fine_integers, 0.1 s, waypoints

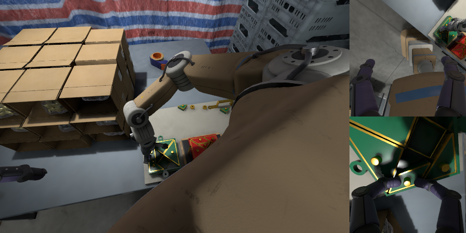R 303 -153 59, 0 0 -100, -48 88 0, 22, tips 0 -19 130, 0 19 130. L 254 129 503, 0 0 -100, 0 -100 0, 126, tips 0 75 146, 0 -74 147. Base. Head -48 56. Camera 63 -53 730, 37 -42 -83, -74 -67 0
30336,-15318,5928,-7701,30431,-36,2157,0,-1938,12991,0,1879,13049,25365,12887,50254,31412,5,-20,12610,0,7456,14602,0,-7400,14658,0,0,0,-8389,9769

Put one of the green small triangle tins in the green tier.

30490,-15670,7393,-7785,30432,26,2145,0,-1929,12991,0,1949,13051,25361,12866,50258,31411,5,-21,12610,0,7456,14602,0,-7400,14658,36,5,0,-8264,9745
